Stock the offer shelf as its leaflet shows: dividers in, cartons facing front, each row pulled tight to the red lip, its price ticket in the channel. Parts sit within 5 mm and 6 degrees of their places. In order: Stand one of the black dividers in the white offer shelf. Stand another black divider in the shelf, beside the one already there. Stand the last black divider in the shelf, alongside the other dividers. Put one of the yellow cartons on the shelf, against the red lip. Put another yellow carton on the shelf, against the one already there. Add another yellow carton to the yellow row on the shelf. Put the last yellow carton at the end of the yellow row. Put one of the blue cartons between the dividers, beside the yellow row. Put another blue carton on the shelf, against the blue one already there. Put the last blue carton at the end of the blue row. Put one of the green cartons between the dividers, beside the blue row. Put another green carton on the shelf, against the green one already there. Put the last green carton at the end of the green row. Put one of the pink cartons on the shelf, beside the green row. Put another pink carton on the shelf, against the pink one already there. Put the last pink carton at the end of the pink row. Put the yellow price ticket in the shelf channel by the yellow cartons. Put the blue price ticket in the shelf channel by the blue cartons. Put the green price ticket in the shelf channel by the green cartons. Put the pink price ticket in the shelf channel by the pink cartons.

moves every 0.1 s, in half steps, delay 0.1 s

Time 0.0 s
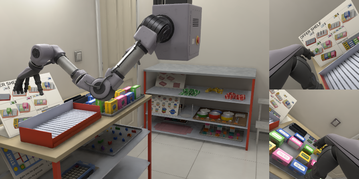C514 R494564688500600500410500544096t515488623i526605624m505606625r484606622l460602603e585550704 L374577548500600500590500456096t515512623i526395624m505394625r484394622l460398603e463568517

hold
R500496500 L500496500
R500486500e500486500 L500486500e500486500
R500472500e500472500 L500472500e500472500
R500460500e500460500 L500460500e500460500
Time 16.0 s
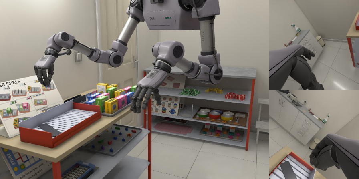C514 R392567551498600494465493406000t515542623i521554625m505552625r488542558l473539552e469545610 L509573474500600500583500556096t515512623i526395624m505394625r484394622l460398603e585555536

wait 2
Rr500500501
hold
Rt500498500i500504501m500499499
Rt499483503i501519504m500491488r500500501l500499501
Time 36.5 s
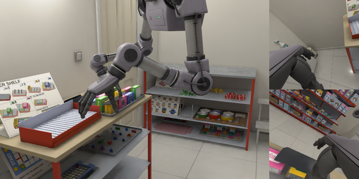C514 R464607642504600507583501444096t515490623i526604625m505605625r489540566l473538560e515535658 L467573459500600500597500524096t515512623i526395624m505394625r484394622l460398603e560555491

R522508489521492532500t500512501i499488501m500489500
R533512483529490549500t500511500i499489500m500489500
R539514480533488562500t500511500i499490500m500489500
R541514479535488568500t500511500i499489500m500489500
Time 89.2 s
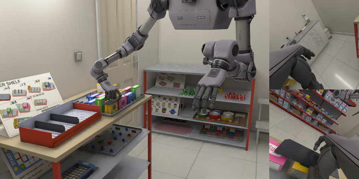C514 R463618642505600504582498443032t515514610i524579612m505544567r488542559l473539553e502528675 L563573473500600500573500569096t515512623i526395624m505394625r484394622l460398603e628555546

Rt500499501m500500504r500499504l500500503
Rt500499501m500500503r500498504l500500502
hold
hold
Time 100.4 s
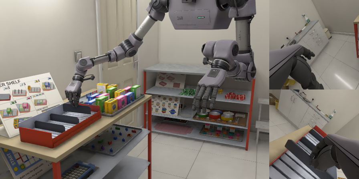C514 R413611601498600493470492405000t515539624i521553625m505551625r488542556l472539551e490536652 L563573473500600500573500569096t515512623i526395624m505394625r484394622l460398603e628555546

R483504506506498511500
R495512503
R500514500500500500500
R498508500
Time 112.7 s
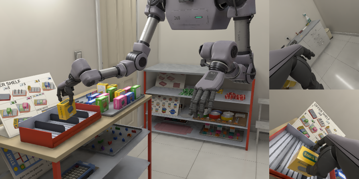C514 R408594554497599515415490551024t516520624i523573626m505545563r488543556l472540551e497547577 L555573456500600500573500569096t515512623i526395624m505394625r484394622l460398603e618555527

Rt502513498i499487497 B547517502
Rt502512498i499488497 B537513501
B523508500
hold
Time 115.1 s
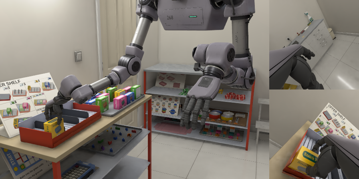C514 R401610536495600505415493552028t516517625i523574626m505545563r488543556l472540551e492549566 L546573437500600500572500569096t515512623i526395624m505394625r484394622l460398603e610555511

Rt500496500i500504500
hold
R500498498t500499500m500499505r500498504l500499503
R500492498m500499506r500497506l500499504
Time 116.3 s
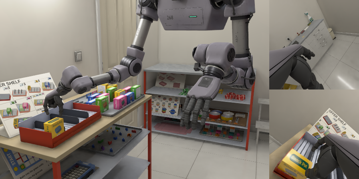C514 R399603548497600502405496531036t515511625i524581626m505543574r489540566l473538560e494552583 L546573437500600500572500569096t515512623i526395624m505394625r484394622l460398603e610555511

R488514578497454495500
R493518555497468496500
R496516527498484498500
R499508513
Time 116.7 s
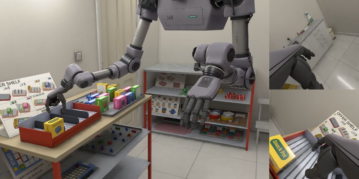C514 R397606560500600500400500507036t515511625i524581626m505543574r489540566l473538560e493551600 L546573437500600500572500569096t515512623i526395624m505394625r484394622l460398603e610555511

hold
hold
R500502500
B498498499
B494494495
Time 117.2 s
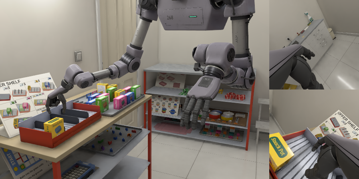C514 R397606561500600500400500507036t515511625i524581626m505543574r489540566l473538560e493551601 L546573437500600500572500569096t515512623i526395624m505394625r484394622l460398603e610555511

B488488489
B481481483
B475475477
B469470472
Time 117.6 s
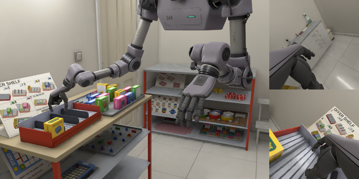C514 R398606575500600500401500510036t515511625i524581626m505543574r489540566l473538560e495551615 L542573446500600500575500566096t515512623i526395624m505394625r484394622l460398603e608555520

B463465467
R500500502 B459461464
B456458461
B453455458
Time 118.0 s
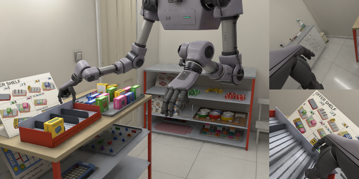C514 R402606614500600500402500520036t515511625i524581626m505543574r489540566l473538560e503551645 L533573471500600500581500559096t515512623i526395624m505394625r484394622l460398603e606555539

B449452455
B448451454
B448451454
B449453455
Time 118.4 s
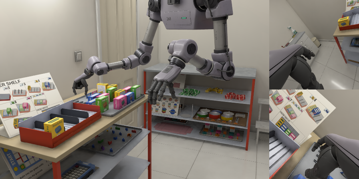C514 R412606659500600500405500531036t515511625i524581626m505543574r489540566l473538560e514551673 L525573502500600500587500549096t515512623i526395624m505394625r484394622l460398603e606555557

B450453456
B453456458
B456458460
B459461463
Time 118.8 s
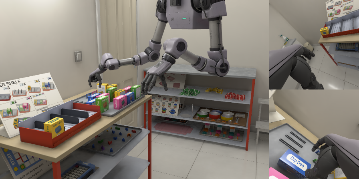C514 R432606712500600500411500545036t515511625i524581626m505543574r489540566l473538560e538551716 L520573541500600500593500536096t515512623i526395624m505394625r484394622l460398603e609555587

B465466469
B470471474
B476476478
B482482483
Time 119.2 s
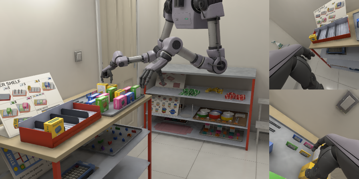C514 R447606741500600500415500552036t515511625i524581626m505543574r489540566l473538560e550551733 L521573563500600500596500528096t515512623i526395624m505394625r484394622l460398603e612555599

B489489489
B495495495
hold
hold
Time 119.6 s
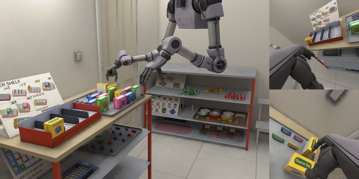C514 R454606753500600500417500555036t515511625i524581626m505543574r489540566l473538560e556551741 L521573572500600500597500524096t515512623i526395624m505394625r484394622l460398603e614555605

hold
hold
R503524495
R506546491
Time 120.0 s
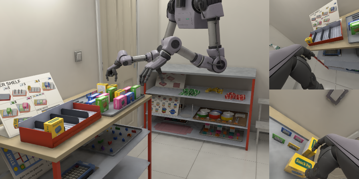C514 R453607753500600500417499555036t515511625i524581626m505543574r489540566l473538560e556551740 L521573572500600500597500524096t515512623i526395624m505394625r484394622l460398603e614555605

R506558491
R503550495t500501500i500498500
R500532498500500500500t500505500i499495500
R500514500t500508500
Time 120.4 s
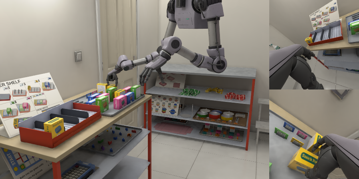C514 R455617751500600500417500555036t515511625i524581626m505543574r489540566l473538560e555552736 L521573572500600500597500524096t515512623i526395624m505394625r484394622l460398603e614555605

Rt500509500i499495500
R500504502t500504500i499495500
Rt500503500i500495500
Rt500503499
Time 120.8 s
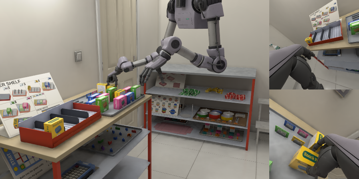C514 R454619752500600500417500555025t515519625i523575626m505543574r489540566l473538560e555552736 L521573572500600500597500524096t515512623i526395624m505394625r484394622l460398603e614555605

Rt501510498i499490498m500500497r500500498l500500498
Rt502516496i499484496r500500497
R502496498t502516497m500500497l500500497
R499476496t502518496i499482495m500500497r500500497
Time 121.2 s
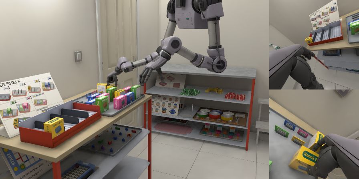C514 R454619752500600500417500555023t515520624i523573626m505544572r489540564l473538558e555552736 L521573572500600500597500524096t515512623i526395624m505394625r484394622l460398603e614555605

R496452493500502498500m500500497r500500497l500500498
R487426478501508494500m500500497l500500498
R477414458500514488500m500500497r500500497l500500498
R464420434501520484500
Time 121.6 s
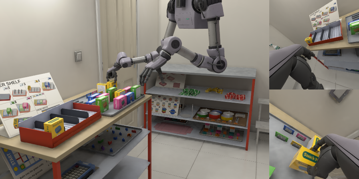C514 R453605747504600500420503560022t514520624i523572625m505544568r489540560l473538555e552552734 L521573572500600500597500524096t515512623i526395624m505394625r484394622l460398603e614555605

R457434419500524480500m500500497r500501497l500501498
R453446412497526476500
R455450413497528476500m500500497r500501498l500501498
R463458428498522482500
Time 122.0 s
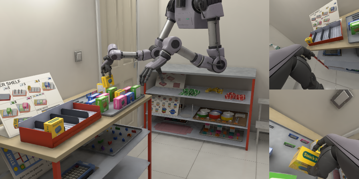C514 R444593729519598497434516574022t514520624i523572625m505544565r488541557l473539553e533547716 L521573572500600500597500524096t515512623i526395624m505394625r484394622l460398603e614555605

R474470446499516486500
R488486474t504518497m500501499r500501499l500501499
R494494489
R500500500
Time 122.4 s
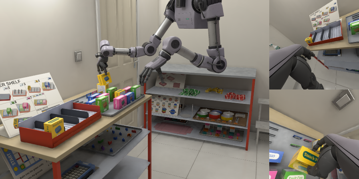C514 R441589722525597495441520578023t514520624i523572625m505544563r488542556l472540552e526542709 L521573572500600500597500524096t515512623i526395624m505394625r484394622l460398603e614555605

hold
Rt503516497i499485497r500501500l500501499
Rt503515497i499486497
Rt503513497i499487497 B502502501
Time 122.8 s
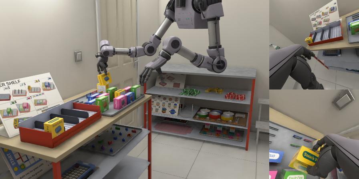C514 R441589722525597495440520578023t515520624i523573626m505545563r488543556l472541551e526542709 L521573572500600500597500524096t515512623i526395624m505394625r484394622l460398603e614555605

Rt503512498i499487497 B505506503
Ri499488497 B511511506
Rt502513498i499487497 B517517509
Rt502515497i499486497 B523523511
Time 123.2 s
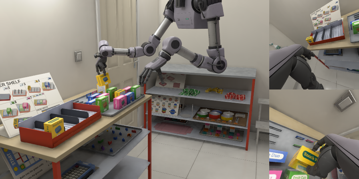C514 R438589717525597495440520577024t515520624i523573625m505545563r488543556l472541551e524542706 L520573568500600500597500525096t515512623i526395624m505394625r484394622l460398603e613555602

Rt502516497i499485497 B527528514
B532533517
B536538519
Rt502514497 B540542521
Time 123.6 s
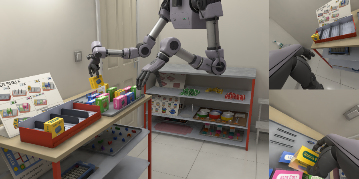C514 R426589691525597497436520574023t515520624i523573626m505545563r488543556l472541551e511542683 L515573546500600500595500530096t515512623i526395624m505394625r484394622l460398603e606555584

Rt502513498i499486497 B543546523
Rt502512498i499487497 B546548524
Ri499488497 B548550525
Rt502511498 B550552526
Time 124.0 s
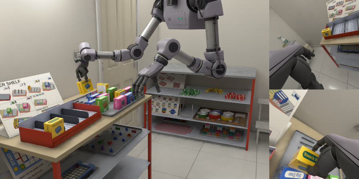C514 R411589654526597498430520569024t515520624i523573626m505545563r488543556l472541551e496542652 L510573516500600500593500537096t515512623i526395624m505394625r484394622l460398603e598555560

Ri499489498 B549551526
Rt502513498i499488498 B550553526
Rt502514497i499486497 B549552526
B547550525
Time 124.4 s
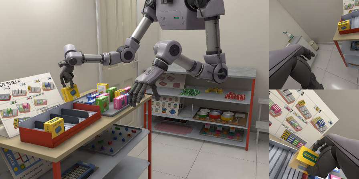C514 R398589617526597500426520564024t515520624i523573626m505545563r488543556l472541551e485542626 L507573486500600500590500543096t515512623i526395624m505394625r484394622l460398603e592555540

Rt502512498i499487497 B545548524
Ri499488497 B543546523
Rt502511498 B540542521
B536537519
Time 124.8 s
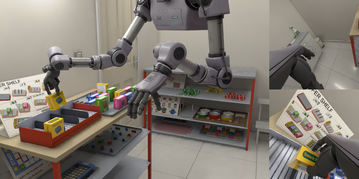C514 R388589574526597502421520558024t515520624i523573626m505545563r488543556l472541551e473542585 L507573453500600500586500550096t515512623i526395624m505394625r484394622l460398603e587555510

Rt502514497i499487497 B532533517
Rt503516497i499485497 B528529515
Rt503517497i499484496 B524524512
B518519509
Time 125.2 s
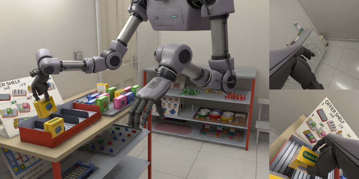C514 R384589552525597503419520555023t515520624i523573626m505545563r488543556l472541551e469542569 L507573435500600500584500554096t515512623i526395624m505394625r484394622l460398603e585555497

Rt502515497 B511512506
Ri499485496 B506506504
Rt502514498i499486497
Rt503513498
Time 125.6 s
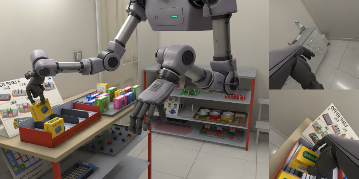C514 R382589543525597504418520554023t514520624i523573626m505545563r488543556l472541551e467542559 L508573428500600500583500555096t515512623i526395624m505394625r484394622l460398603e585555490

hold
Ri499487497
Rt502513497i499488497
Rt501512498
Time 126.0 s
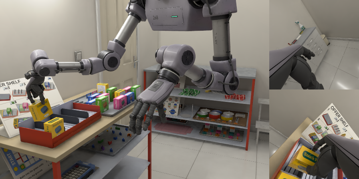C514 R383589543525597503418520554024t515520625i523573626m505545563r488543556l472541551e467542559 L508573429500600500583500555096t515512623i526395624m505394625r484394622l460398603e584555490

hold
Rt502515497i499486497
Rt503517496i499484496
hold
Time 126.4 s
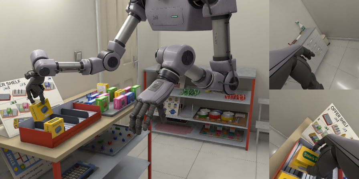C514 R383589543525597503418520554023t515520624i523573625m505545563r488543556l472541551e467542559 L508573429500600500583500555096t515512623i526395624m505394625r484394622l460398603e584555490

R502504500
R505518495502500498500
R511534492502502498500
R510542490502502500500
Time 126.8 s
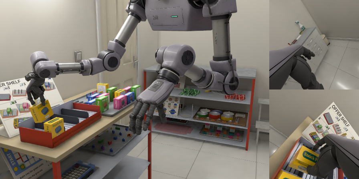C514 R384593542526596504418520554023t515520624i523573625m505545563r488543556l472541551e467542558 L508573429500600500583500555096t515512623i526395624m505394625r484394622l460398603e584555490

R509546492i498483496
R502534491
R500526492498500500500
R504532501489500504500t502517497
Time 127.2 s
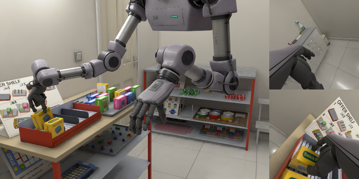C514 R385600541526596505419520555023t515520624i523573625m505545563r488543556l472541551e468542557 L508573429500600500583500555096t515512623i526395624m505394625r484394622l460398603e584555490

R511544514483500508500
R516544517483500508500
R514536509487500507500t502511498i499489498
R509518502t501503500i500497500
